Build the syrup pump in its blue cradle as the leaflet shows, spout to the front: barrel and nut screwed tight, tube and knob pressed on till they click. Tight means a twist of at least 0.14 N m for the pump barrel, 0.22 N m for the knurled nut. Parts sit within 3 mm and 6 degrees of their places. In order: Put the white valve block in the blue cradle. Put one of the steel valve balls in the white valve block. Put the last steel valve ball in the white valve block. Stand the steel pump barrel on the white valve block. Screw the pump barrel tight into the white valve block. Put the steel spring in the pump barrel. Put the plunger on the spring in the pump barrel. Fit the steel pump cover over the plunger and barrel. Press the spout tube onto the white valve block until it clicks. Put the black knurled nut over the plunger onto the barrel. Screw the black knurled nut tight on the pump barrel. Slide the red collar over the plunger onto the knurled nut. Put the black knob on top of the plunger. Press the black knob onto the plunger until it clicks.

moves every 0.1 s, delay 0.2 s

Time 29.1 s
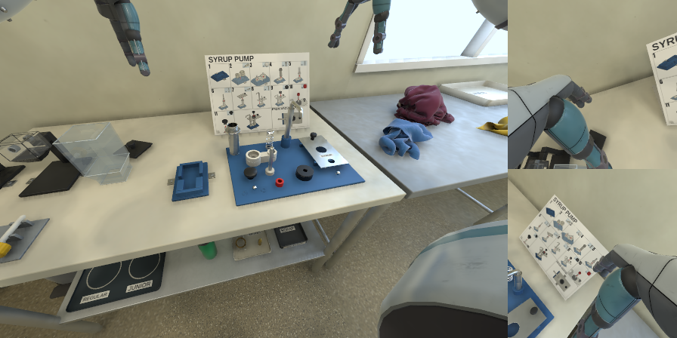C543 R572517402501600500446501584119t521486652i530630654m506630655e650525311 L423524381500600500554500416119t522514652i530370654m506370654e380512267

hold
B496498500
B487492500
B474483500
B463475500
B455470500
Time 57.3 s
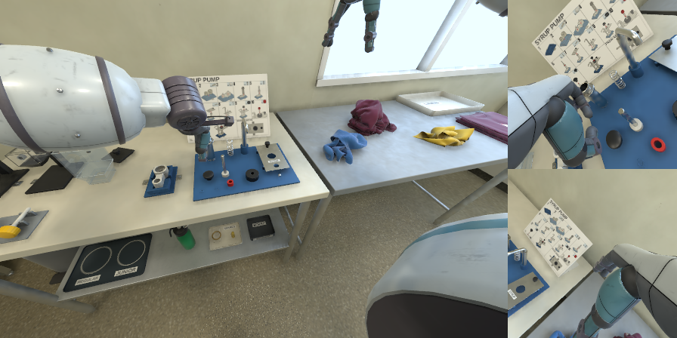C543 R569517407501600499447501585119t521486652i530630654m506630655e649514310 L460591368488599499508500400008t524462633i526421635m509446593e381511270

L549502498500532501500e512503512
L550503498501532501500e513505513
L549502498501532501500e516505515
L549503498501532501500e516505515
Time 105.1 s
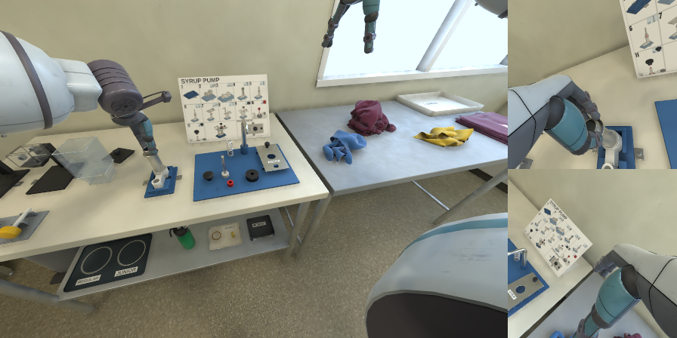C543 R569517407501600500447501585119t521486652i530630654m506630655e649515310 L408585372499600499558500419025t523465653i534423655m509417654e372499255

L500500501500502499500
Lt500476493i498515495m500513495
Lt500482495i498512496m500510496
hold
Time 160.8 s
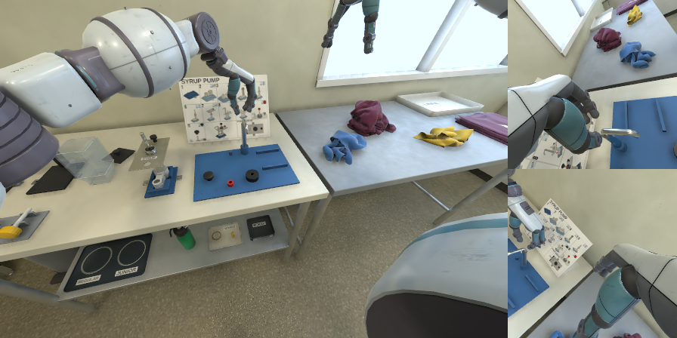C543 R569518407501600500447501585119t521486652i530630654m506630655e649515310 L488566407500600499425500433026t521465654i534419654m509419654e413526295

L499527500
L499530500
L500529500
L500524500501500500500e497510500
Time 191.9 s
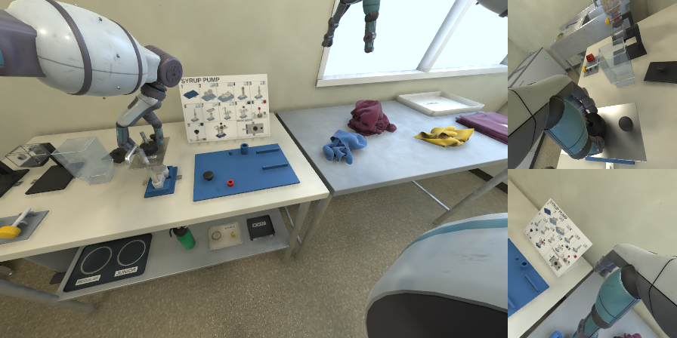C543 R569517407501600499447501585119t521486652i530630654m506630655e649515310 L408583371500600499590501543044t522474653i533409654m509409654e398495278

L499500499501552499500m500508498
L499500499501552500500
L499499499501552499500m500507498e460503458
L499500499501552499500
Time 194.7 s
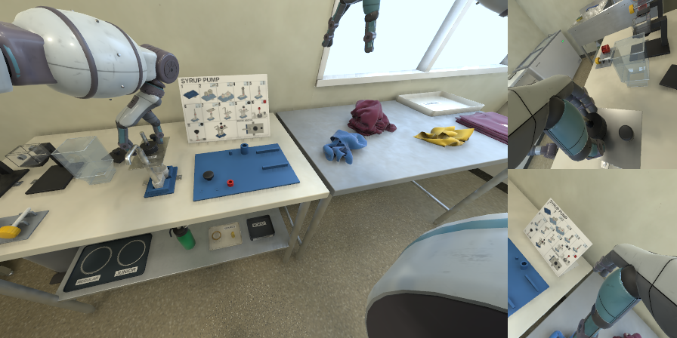C543 R569517407501600499447501585119t521486652i530630654m506630655e649514309 L408583371500600501558499581054t522480653i534405655m509405655e404506286

hold
hold
L500501501500501500500t499498500i500502500m500502500
L500501501500503500500t499495500i500505500m500505500
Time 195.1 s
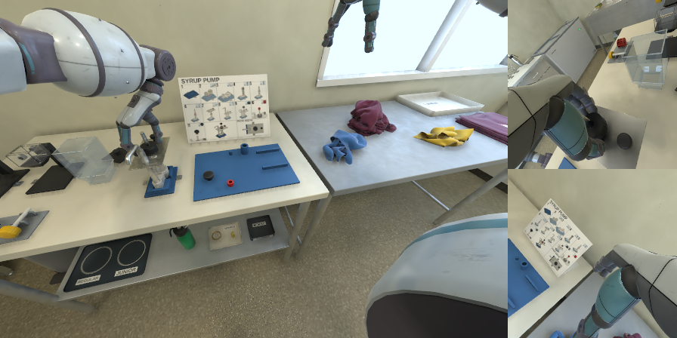C543 R569517407501600500447501585119t521486652i530630654m506630655e649515310 L408583372500600500549500587054t522480653i534405655m509404655e406506288

L500500500500507500500m500505500
L500499499500514500500t500495500i500505500m500499500
L500500499500529500500t500496500i500499500m500498500e490483488
L500501500500544500500t500499500i500501500m500502500e484474480
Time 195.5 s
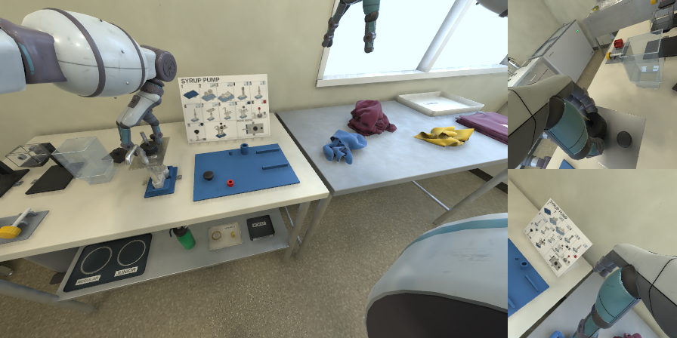C543 R569517407501600499447501585119t521486652i530630654m506630655e649515310 L408583372500600500553500584048t521476653i534408655m509407655e406506287

L501500499500551500500t500494499i499504499m500506499
L500500498500552500500t500489498i499508499m500508498e472476469
L500500498501552500500t500487498i499508499m500508498e462489465
L499499498501553499500t500486497i499508499
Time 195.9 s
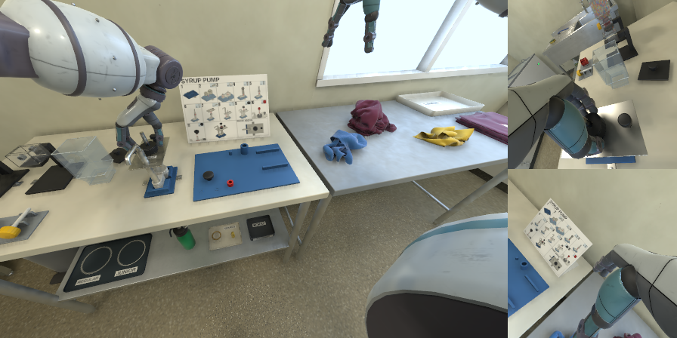C543 R569517407501600499447501585119t521486652i530630654m506630655e649515309 L408583372500600499590500544046t522475653i534409655m509408655e400497280

L499500499501553499500
L499500499501553499500e460499458
L499500499501552499500
L499499499501549499500e464509460
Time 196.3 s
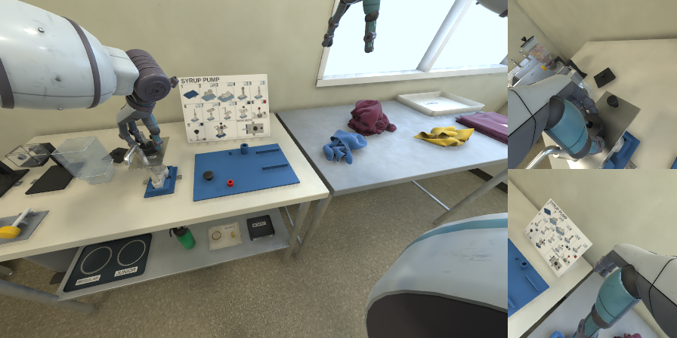C543 R569517407501600499447501585119t521486652i530630654m506630655e649515310 L408583372500600499595500470044t522474653i534410655m509409654e384494266

L498499499501531499500
L498499499501512499500
hold
L501500501
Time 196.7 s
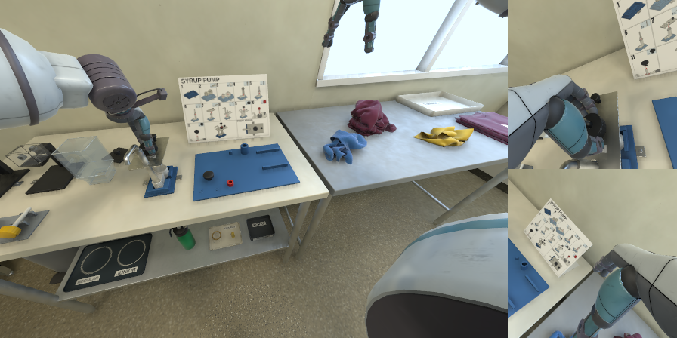C543 R569517407501600500447501585119t521486652i530630654m506630655e649515310 L408583371499600500558500419044t522474653i533410655m509409654e371496252

hold
hold
hold
L499499500
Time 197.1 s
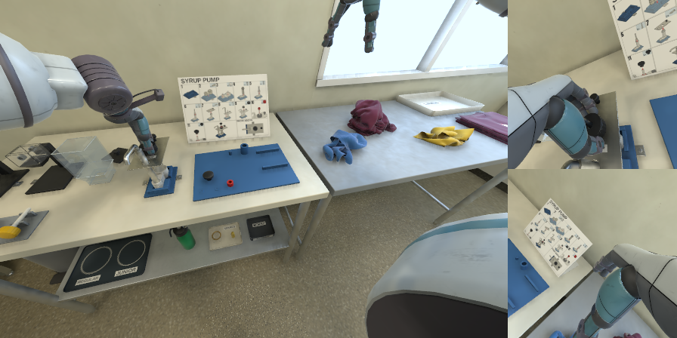C543 R569517407501600499447501585119t521486652i530630654m506630655e649515310 L408583371500600500557500418044t522474653i533410655m509409654e370497251

hold
hold
Lt499489498i500505499m500505499
L499499500500499500500t500496500i500502500m500502500
L499499500500497500500t500501500i500499500m500499500
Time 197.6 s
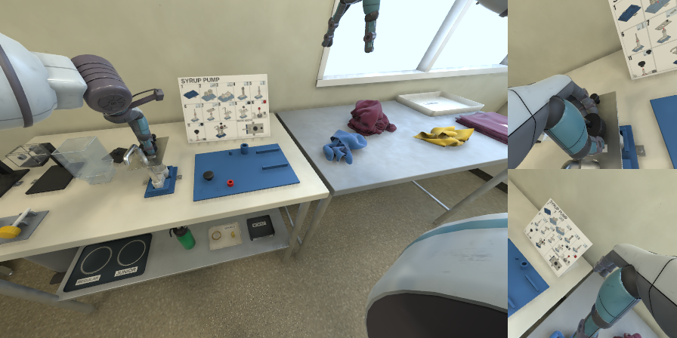C543 R569517407501600499447501585119t521486652i530630654m506630655e649514310 L408583371500600500557500418044t522474653i533410655m509409655e370497251

L500500500500492500500
L501500500500475500500i500499500m500499500e518493520
L501500500499457501500t500500499i500499500m500499500
L501500501499448501500t500502500i500497500m500497500e538494542
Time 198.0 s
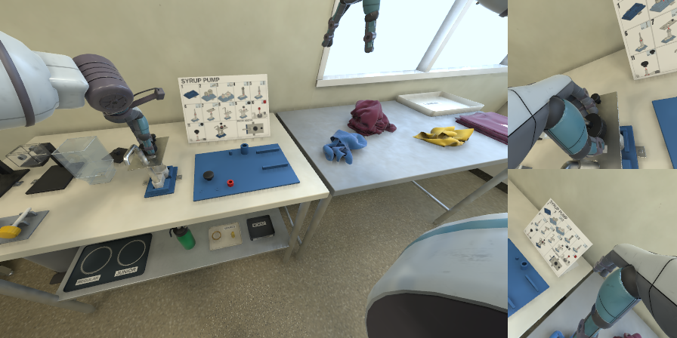C543 R569517407501600500447501585119t521486652i530630654m506630655e649515310 L408583371500600500561500421047t522477653i534409655m509408655e371497252

L501501502499446501500t501503500i500496500m500496500
L501500501499445501500m500497500e540507543
L501501500499445501500t500501500
L500500501499445501500e536518537
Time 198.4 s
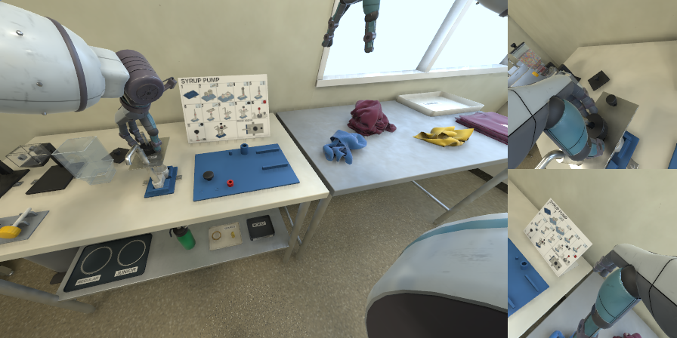C543 R569517407501600500447501585119t521486652i530630654m506630655e649514310 L408583371501600501597499478052t522479653i534407655m509406655e384495266

L501501501498446501500
L501500501498446501500e531523529
L501501500498449500500e530516524
L500500500499467500500
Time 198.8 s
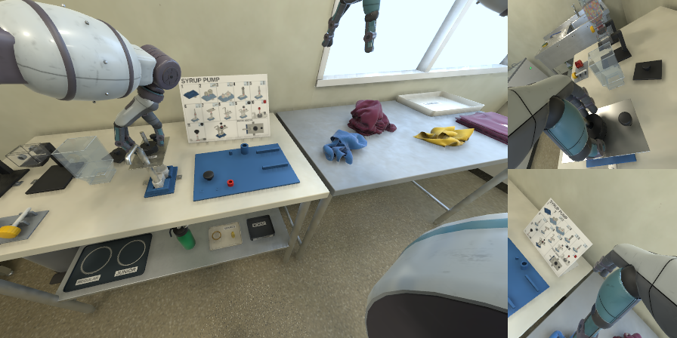C543 R569517407501600500447501585119t521486652i530630654m506630655e649514310 L408582372500600501584499554055t522480653i534405655m509404655e398502281

hold
hold
hold
L500500500t500498500i500502500m500502500
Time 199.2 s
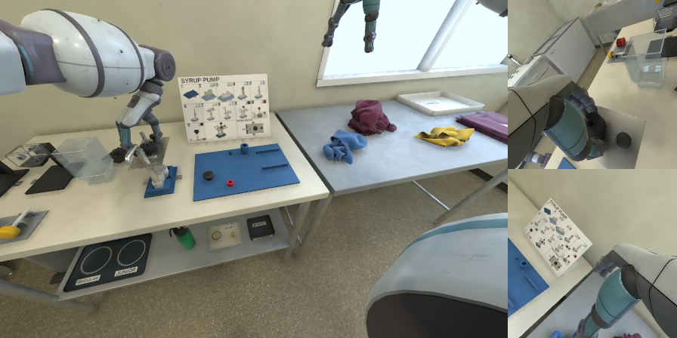C543 R569517407501600499447501585119t521486652i530630654m506630655e649514309 L408583371500600500549500587055t522480653i534405655m509404655e406507287

L500500501500503500500t500495500i500505500m500506500
L500500500500507500500i500505500
L500500500500514500500t499495500i500506500m500506500
L500500500500529500500i500500499m500500499e492481488
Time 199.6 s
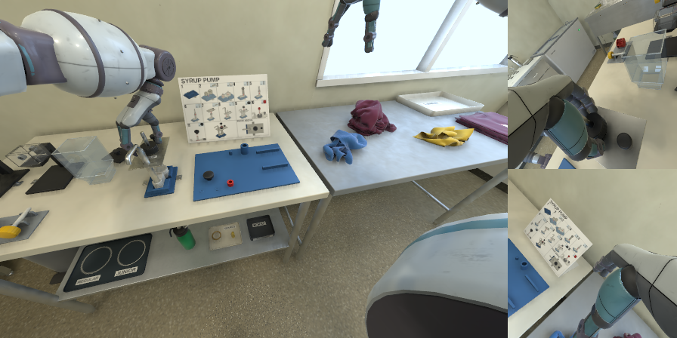C543 R569517407501600499447501585119t521486652i530630654m506630655e649514310 L408583372500600500552500585049t522477653i534408655m509407655e405506287

L500500500500544500500t500499500i500502500m500502499
L500500499500551500500t501493499i499504499m500505498e477472473
L500501499501552500500t501488498i499507499m500508498
L500500499501552500500t501487498i499507499e461491465
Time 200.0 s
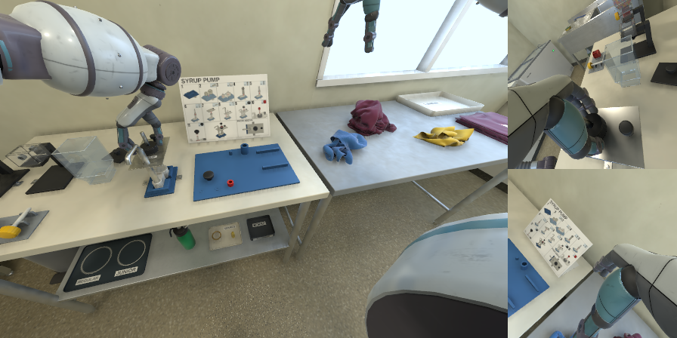C543 R569517407501600499447501585119t521486652i530630654m506630655e649515310 L408583372500600499580500560046t521475653i534409654m509408655e402500283

L499500499501552499500t501486498i499507499m500508499
L499500499501552499500
L499500499501552499500e460499458
L499500499501552499500t500486497m500507498
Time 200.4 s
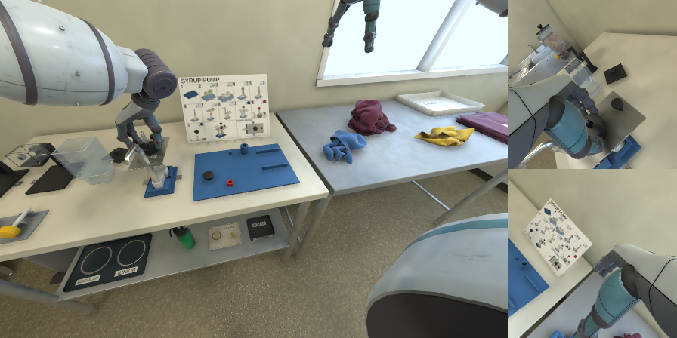C543 R569517407501600499447501585119t521486652i530630654m506630655e649515310 L408583371499600499599501488043t522474653i534411654m509410654e388495270

L499500499501549499500e464508459
L498500499501531499500
hold
L500500501500501498500
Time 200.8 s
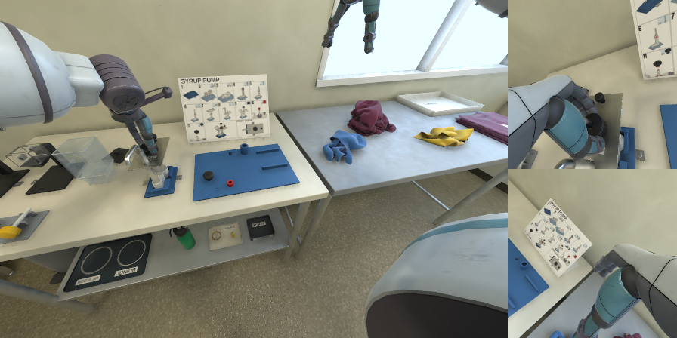C543 R569517407501600500447501585119t521486652i530630654m506630655e649515310 L408583371498600499565501424043t523474653i534411655m509411655e372496254

L501500501
L500500500500500499500
hold
Lt499490498i500504499m500505498
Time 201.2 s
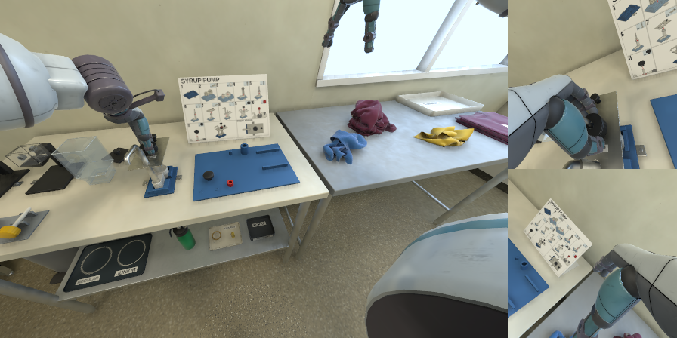C543 R569517407501600499447501585119t521486652i530630654m506630655e649515310 L408583371499600500557500418043t523475653i534411655m509411655e370497251

Lt500497500i500502500m500502500
L500500500500499500500t500501500i500499500m500499500
L500500500500497500500
L500500500500492500500i500499500m500499500
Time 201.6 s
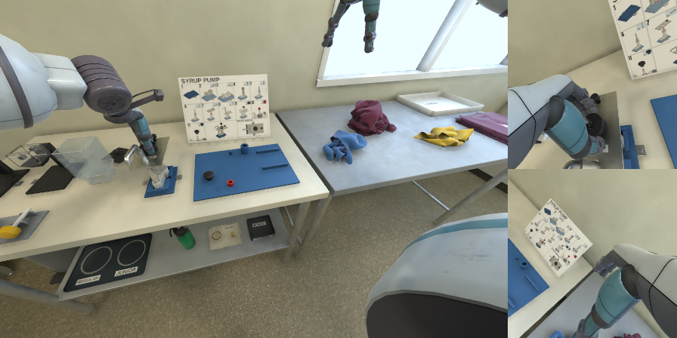C543 R569517407501600500447501585119t521486652i530630654m506630655e649515310 L408583371500600500557500418044t523475653i534411654m509410654e370497251

L500500500499474500500t500501500i500499500m500499500e517493519
L500500500499456500500t500502500i500497500m500497500
L502500502500448501500t500504500i499495500m500496500e538494542
L502501502499446501500i499497500
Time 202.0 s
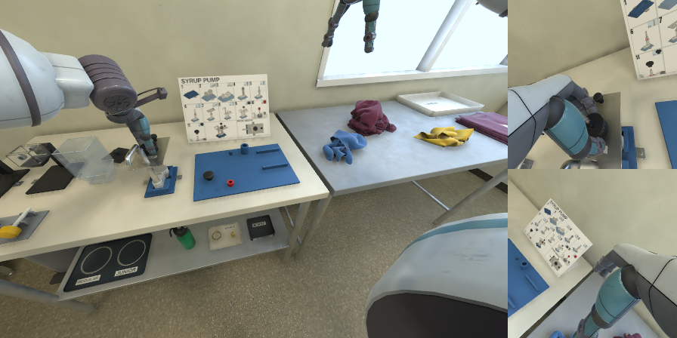C543 R569517407501600500447501585119t521486652i530630654m506630655e650514310 L408583371501600500576500435048t522478653i534409655m509409655e376496258

L501500502499445501500t500502500i500498500m500498500e541506543
L500500501499445501500t499500500
L500499500499446501500t499499500e535518537
L501500500498446501500
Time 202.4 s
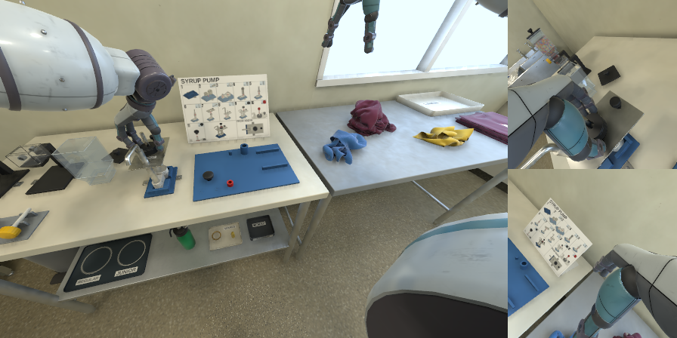C543 R569517407501600499447501585119t521486652i530630654m506630655e649514310 L408583371501600501600499498055t522481653i533405655m509405655e387497270

L501500501498446501500e533522531
L501501501498449501500e532516525
L500499501499467501500
hold
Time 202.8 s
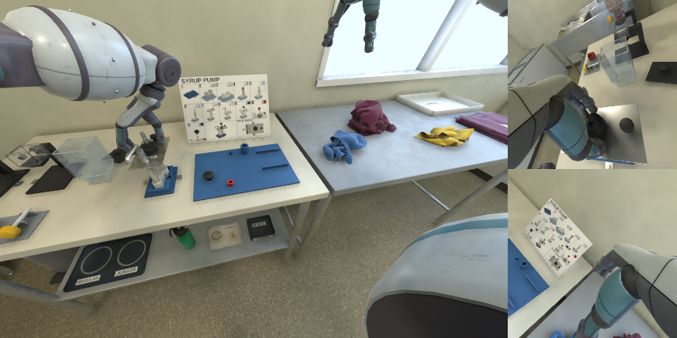C543 R569517407501600500447501585119t521486652i530630654m506630655e649514310 L408583371500600501572499569054t522480653i534405655m509405655e401505284

hold
hold
L500501500500501500500t500498500i500502500m500502500
L500501501500502500500t500495500i500505500m500505500
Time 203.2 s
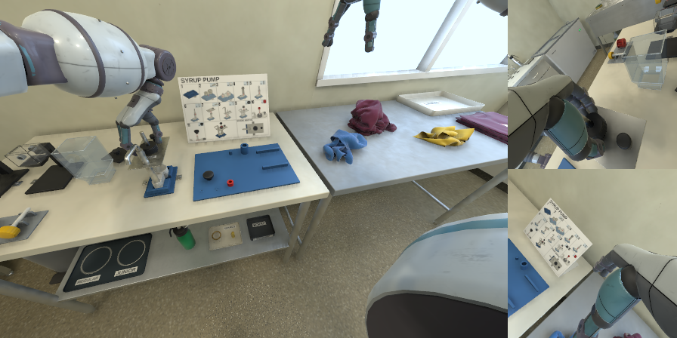C543 R569517407501600500447501585119t521486652i530630654m506630655e649514310 L408582371500600500549500587054t522480653i534405655m509405655e406507288

L500500501500507500500i500505500m500505500
L500500500500514500500t500495500i500505500m500501500
L500500499500529499500t500496500i500501500e490482488
L500500499500544499500t499500500i500501500m500502499
